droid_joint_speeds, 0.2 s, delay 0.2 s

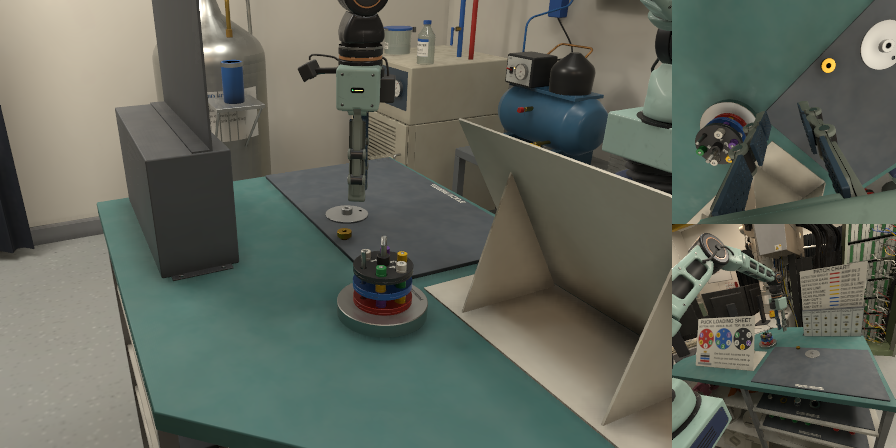R joints -3 53 -20 62 17 67 17, 664 -80 152, 1 -1 -100, -54 -84 0, 40. Torso joints 447. Base. Camera 1080 687 470, -40 -82 -41, -90 44 0

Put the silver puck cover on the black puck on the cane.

[0.35, -0.02, 0.06, 0.24, 0.01, -0.23, -0.57, 0.71, 0.006, 0.000, 0.000, 0.00]
